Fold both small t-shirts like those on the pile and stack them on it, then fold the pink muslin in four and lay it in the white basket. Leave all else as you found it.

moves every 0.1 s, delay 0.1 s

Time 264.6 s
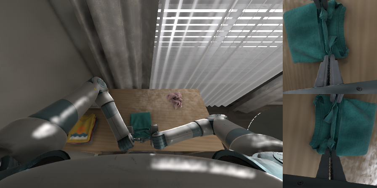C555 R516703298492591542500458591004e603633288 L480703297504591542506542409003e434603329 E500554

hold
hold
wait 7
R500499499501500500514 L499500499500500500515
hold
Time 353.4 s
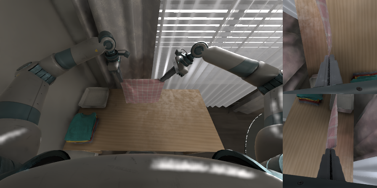C555 R533624362445584501501500600002e634572305 L464625362508600500499500400002e384575324 E500554

R501526498502500498500 L498528498
R500527492503500499500e502509495 L499527492503500500500
R500526487504500500500 L499525487504500500500
R500524484505500500500 L500523484505500500500
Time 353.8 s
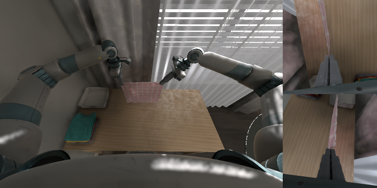C555 R533633361447585502501498600002e634576304 L464635362507600503499503400002e384579323 E500554

R500522481506500500500 L499522481506500500500
R499520479506500500500 L500520479506500500500
R500518477505500500500 L499519478505500500500
R499518477504500500500 L500519477504500500500
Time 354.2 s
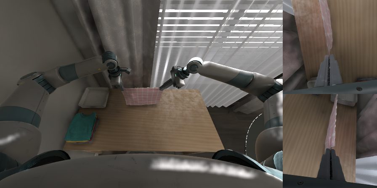C555 R534641355447585508501491600002e637579300 L464643356507599510499510400002e380584319 E500554

R500518476 L499519477
R500518476502500500500 L500519476502500500500
R500518476502500500500 L499518476502500500500
R500519476502500500500 L500518476502500500500
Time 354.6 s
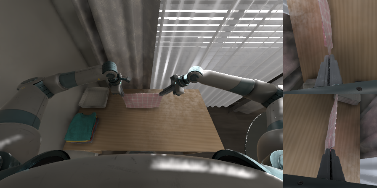C555 R534648347447584511501487599002e641583293 L464651347507599513499513401002e378590315 E500554

R500518476502500500500 L499518476502500500500
R499519476502500500500 L499519476502500500500
R499519476 L499519476
R499519476 L500520476
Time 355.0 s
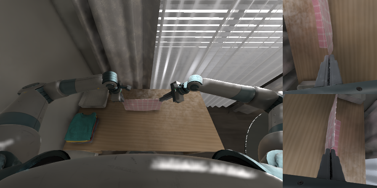C555 R533655339447584513501485599002e643586289 L463657339507599515499516401002e376595311 E500554

R500519476 L500520477
R500520476499500500500 L500520477
R500520476 L499520477499500500500
R500520477499500500500 L499520476
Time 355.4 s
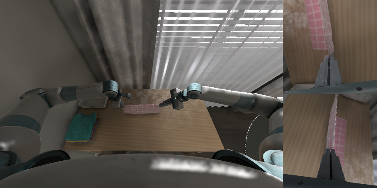C555 R533662332447584513501485599002e643589286 L463664333507599515499515401002e375599308 E500554

R500520476498500500500 L499520476498500500500
R500520476497500500500 L499520476497500500500
R500520476495500500500 L499521476495500500500
R500520476495500499500 L500520476494500500500
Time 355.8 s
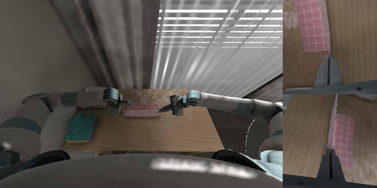C555 R533669324447584510501488599002e644592282 L463671325507599513499513401002e375604305 E500554

R500517479495500499500 L500517479494500500500
R500513483495500500500 L500513484
L499507490497500500500
R499503495 L499503495
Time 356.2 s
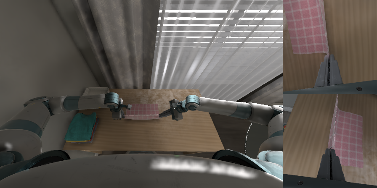C555 R534675317447585505501495600002e644595280 L463677318507600506499506400002e375608302 E500554

R499500498
hold
hold
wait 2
R500499503499500499500 L500499503499500500500
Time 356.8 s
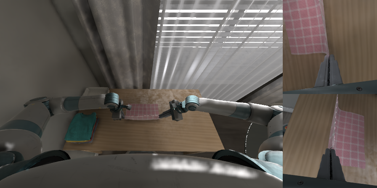C555 R533675317447585505501495600002e644595280 L463677318506600505499505400002e375608302 E500554

R500500508498500499500e496496511 L501500507498500499500
R501501514496500500500 L501501513496500499500
R501502519494500500500 L501502517494500499500
R501502521493500500500 L501502519493499500500
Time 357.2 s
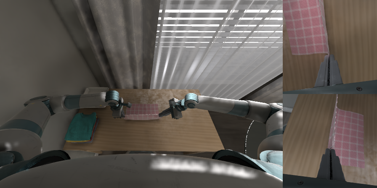C555 R534676321447585501501499600002e642594284 L464678322507600501499501400002e376607303 E500554

R501502522493500500500 L502502520493499500500
R501503522493500499500 L501503520494500500500
R501504522494500499500 L501503520494500500500
R500504521494500498500 L501504520494500500500
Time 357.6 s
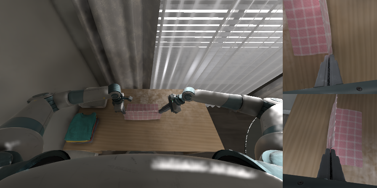C555 R534677328447585494500507600002e639594288 L464679328507600493499493400002e378606306 E500554

R500505521494500498500 L501505521494500500500
R501505521494500498500 L501506521494500500500
R501507521493500498500 L501507521494500499500
R501507521493500498500 L501507520493500500500
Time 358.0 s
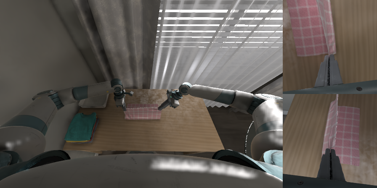C555 R535679335449585487500515599002e634595294 L465681335507599485499485401002e382605310 E500554

R501508521493500498500 L501508519493500500500
R501510520493500498500 L501510518493500500500
R501512518493500498500 L500512518493500500500
R501513517493500498500 L500513517493500500500
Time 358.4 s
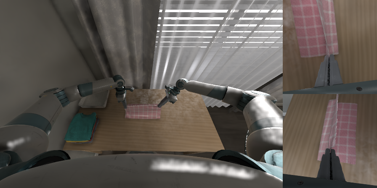C555 R535683343451584479501524597002e628597300 L465685342507597477499477403002e388605313 E500554

R501514516493500498500 L500514516493500500500
R501515515493500498500 L500515515493500500500
R500516515493499498500 L500516515493500500500
R500517515493499497500 L500516514493500500500
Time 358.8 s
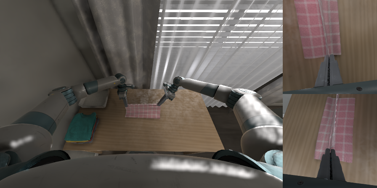C555 R536688349452583472501533594002e620600306 L465690348507594468499468405002e395606316 E500554

R500517515493499497500 L500516514493500500500
R501517514493500497500e465507519 L500516513493500500500
R501517513493500498500 L500517513493500500500
R501518512493499498500 L500518512493500501500
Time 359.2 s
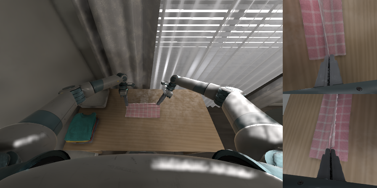C555 R536695355455581463501542591002e606604313 L466697354507590458499458409002e408609320 E500554

R500518511493499498500 L500518511493500501500
R500519510493499497500 L500518510493500501500
R500519509493499497500 L499518508494500500500
R500517506494499498500 L500515506495500500500
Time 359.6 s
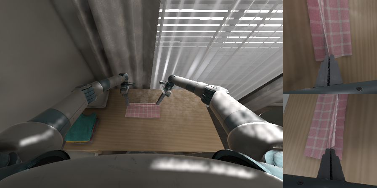C555 R536702359457578455501551586002e590608318 L466704358507586449499449414002e423610323 E500554

R500513503496499498500 L499511503496500500500
L499505500
R500502498499500499500
hold
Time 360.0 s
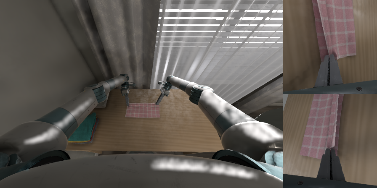C555 R536706360458577451501554584002e580610320 L466707359508584446499446416002e434610324 E500554

L499499497500500501500
hold
hold
hold
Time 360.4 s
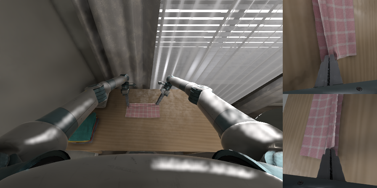C555 R536706360458576451501554584002e579610321 L466707359507584446500446416002e435610324 E500554

hold
R500498498
L499497497
hold
L499497496
hold
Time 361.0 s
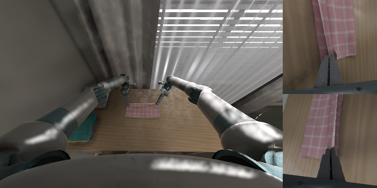C555 R536706360458576451501554584002e579610321 L466707359507584446500446416002e434610324 E500554

hold
hold
R500494498501500500500 L499494498501500500500
R500488497503500501500 L499490497503500500500
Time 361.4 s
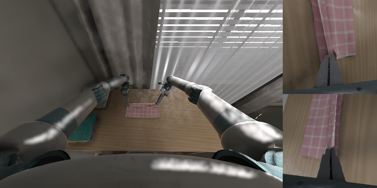C555 R536706360458576451501554584002e580610321 L466707358507584446500446416002e432610324 E500554

R501481494505500502500 L499484495505501500500
R501476490507501502500 L499479492506500500500
R501474488507501502500e549486488 L500476489506500499500
R500474486507501503500e544486488 L500476487506500499500
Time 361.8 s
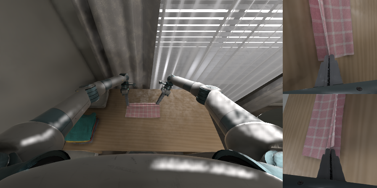C555 R536701359457578455501550587002e592608318 L466703357506587451499451413002e422609323 E500554

R500475485508501503500 L499477486507500499500
R499476484508501503500 L499478485508500500500
R500477482509501503500 L499478483509500500500
R500478481509501503500 L499479481509500500500
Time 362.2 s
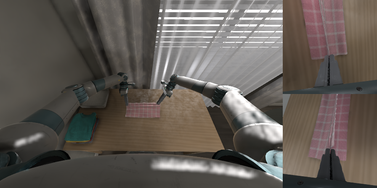C555 R536693355454581464501541591002e608603313 L466695353506591459499459409002e407608320 E500554

R500480479509501503500 L499480480508500499500
R499481479508501502500 L499481479508500499500
R499483478508500502500 L499483479508500500500
R499483478508500502500 L499484479508500500500
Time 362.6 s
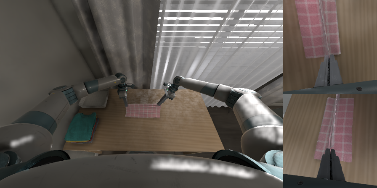C555 R536686347451584475501530596002e623598304 L465687347507595470499470404002e392605316 E500554

R499484476508500502500 L499485477508500500500
R499485475508501502500e523490482 L499486477507500500500
R499487474507500502500 L499487476507500500500
R499488475507500502500 L498488476507500500500
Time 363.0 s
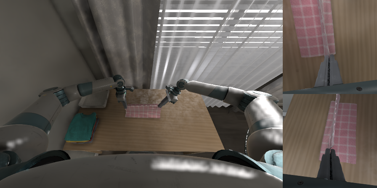C555 R536681341450585482501521598002e630596299 L465683340507598479499479402002e387604313 E500554

R500489475507500502500 L498489476507500500500
R499490474507500502500 L499490476507500500500
R499493474507500501500 L499493476507500500500
R499498475506500501500 L499498476506500500500
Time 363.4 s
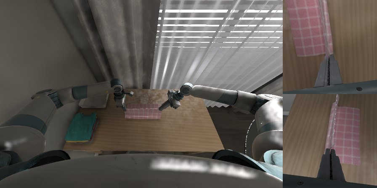C555 R535677331448585491501511599002e638594291 L465679331507599489499489401002e380604309 E500554

R500506479 L499506481503500500500
R500513487500500501500 L499514489499500500500
R500517499496500500500 L499517501495500500500
R500518510493500500500 L500518510493500500500
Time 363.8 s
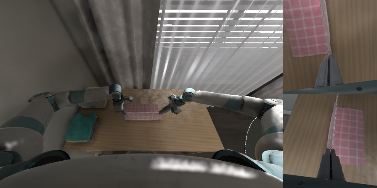C555 R535679325447584494500508600002e640595288 L465681326507599492499492400002e379606307 E500554

R500517517491500499500 L500517517491500500500
R500515521490500498500 L500515519491500500500
R500513521490499497500 L500513520491500500500
R500511521491499497500 L500511520492500500500
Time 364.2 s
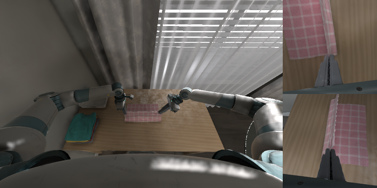C555 R535685330447584485500518598002e635598292 L465687330507598482499482402002e383607309 E500554

R500508518493500497500e480504521 L500509518494500500500
R500505514496500498500e484502516 L499506514496500500500
R500502508e490500511 L499503507498500500500
L499500502
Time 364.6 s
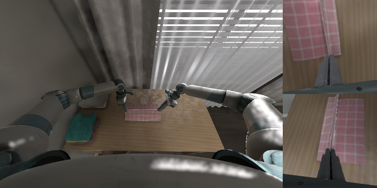C555 R535689336449583477500527596002e628599299 L465691337507596473499473404002e389608312 E500554

hold
hold
hold
hold
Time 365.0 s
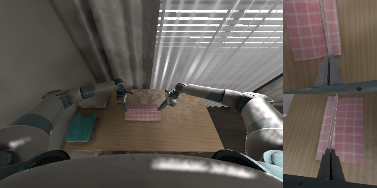C555 R535689338450583477500527596002e627599300 L465691338507596472499472404002e389608313 E500554

hold
L500500500
R500499499 L499501501
hold
hold
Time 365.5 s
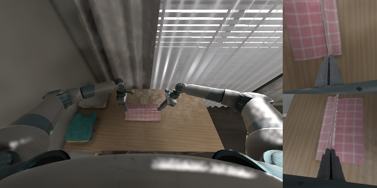C555 R535689338450583477500527596002e627599300 L465691338507596472499472404002e390608313 E500554

hold
R500501502499500499500 L500501501499500500500
R500503505498500499500 L500502504498500500500
R500505509496500499500 L500505507496500500500
R500507512495500499500 L500507510495500500500
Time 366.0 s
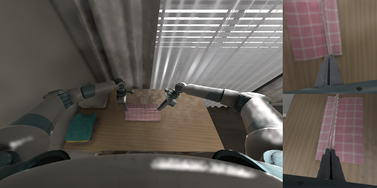C555 R535690338450583476500528596002e626600301 L465692339507596471499471404002e390608313 E500554

R500508513494500499500 L500508511495500500500
R500509514494500498500 L500508512495500500500
R500509514494499498500 L500508512495500501500
R500509513494499498500 L500508512494500501500
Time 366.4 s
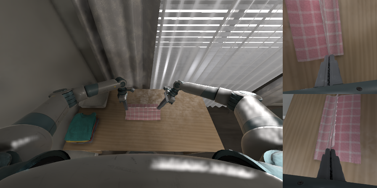C555 R536693343451582470501535594002e620602304 L465695343507593465499465406002e396609315 E500554

R500509513494499498500 L500509511494500500500
R500509513494500498500 L500509511494500500500
R500509513495500498500 L500509512495500500500
R500510513495500498500 L500508512495500500500
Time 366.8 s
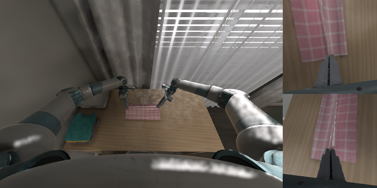C555 R536696348452580463500542591002e612605309 L465698347507591458499458409002e403610318 E500554

R500510513495499498500 L500508512495500500500
R500510513495499498500 L500509512495500500500
R500510513495499497500 L500510512495500500500
R501511512495499497500 L500510512495500501500
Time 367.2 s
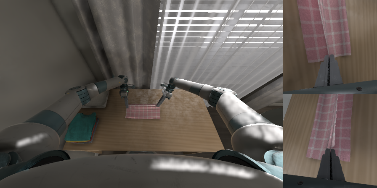C555 R536700353454578458501548588002e602607314 L466702352507587452499452412002e413610321 E500554

R500511512495499498500 L500509512495500501500
R500511512495499498500 L500509511496500501500
R500509510496499498500 L500508509496501500500
R500506506497499498500 L499506506497501500500
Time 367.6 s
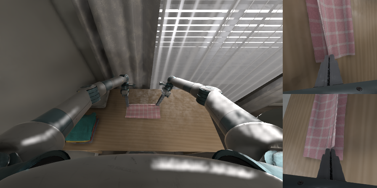C555 R536704358456576452501554584002e587610319 L466705356507584446500446416002e427610323 E500554

hold
L499499499500500501500
hold
hold
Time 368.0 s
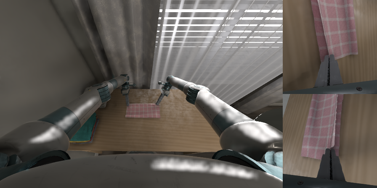C555 R536706360457575450501556583002e576610321 L466707358507582444499444417002e440609324 E500554

hold
hold
R500498498499500500500
R500497497
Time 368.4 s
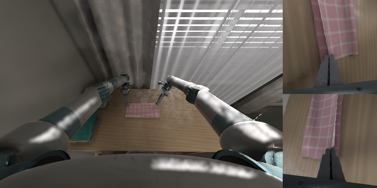C555 R536706360458575450501556583002e576610321 L466707358507583444499444417002e440609324 E500554

hold
hold
hold
hold
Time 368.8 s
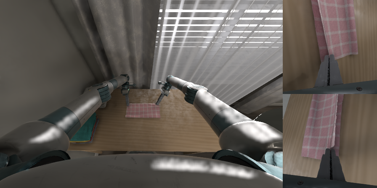C555 R536706360457575449501557582002e574610322 L466707359507583444499444417002e440609324 E500554

hold
R500498497500500500510 L499498496500500500510
hold
hold
hold
